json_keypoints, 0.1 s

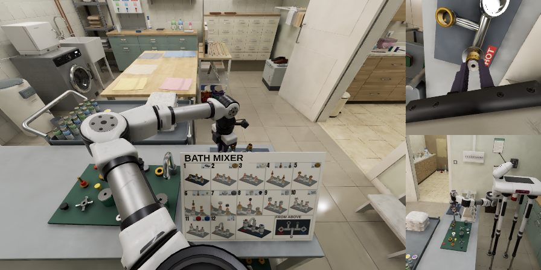R 721 -85 954, 1 0 -100, -88 -48 -1, 20. Base. Camera 254 0 1461, 75 0 -66, 0 -100 0
{"arm": {"points": [720.6, -84.6, 1074.1, 738.8, -74.9, 954.2, 703.7, -94.1, 954.0]}, "base": [0.0, 0.0, 0.000]}

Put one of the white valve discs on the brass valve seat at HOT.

{"arm": {"points": [720.5, -84.7, 1074.0, 745.4, -71.4, 954.2, 697.1, -97.8, 953.9]}}
